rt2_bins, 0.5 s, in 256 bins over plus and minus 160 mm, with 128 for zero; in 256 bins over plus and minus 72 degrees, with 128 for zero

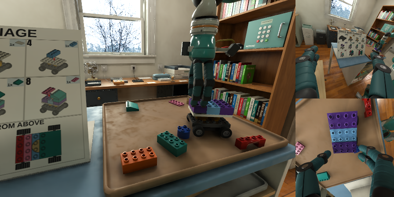R 327 -401 984, 3 0 -100, -63 78 -1, 69, tips 0 -44 145, 12 42 147, -12 42 147. L 421 455 1199, 58 -79 -19, -76 -61 22, 126, tips 0 75 145, 12 -74 147, -12 -74 147. Base. Head -45 17. Camera 174 -66 1081, 67 -68 -29, -71 -70 0

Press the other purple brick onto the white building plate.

0 146 141 130 127 128 188 115 128 128 128 128 128 128 128 128 128 128 128 128 128 128 128 0 128 128 128 128 128 128 128 128 128 128 128 128 128 128
